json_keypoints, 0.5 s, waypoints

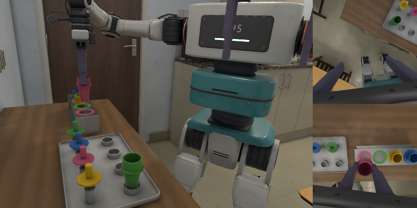R 321 -444 191, 0 0 -100, -69 -73 0, 43. L 356 112 327, 0 0 -100, 0 -100 0, 128. Base. Camera 848 163 367, -82 -48 -32, -52 85 5
{"right": {"points": [321.2, -444.2, 310.5, 342.6, -421.4, 190.5, 299.6, -467.0, 190.5]}, "left": {"points": [355.6, 112.0, 446.8, 355.6, 37.9, 326.8, 355.6, 185.9, 326.7]}, "base": [0.0, 0.0, 0.000]}

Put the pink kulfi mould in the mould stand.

{"right": {"points": [321.5, -443.2, 245.5, 342.0, -421.7, 125.5, 301.3, -464.8, 125.4]}, "left": {"points": [355.5, 111.9, 446.9, 355.5, 37.8, 326.9, 355.5, 185.8, 326.8]}, "base": [-0.2, 0.0, 0.000]}
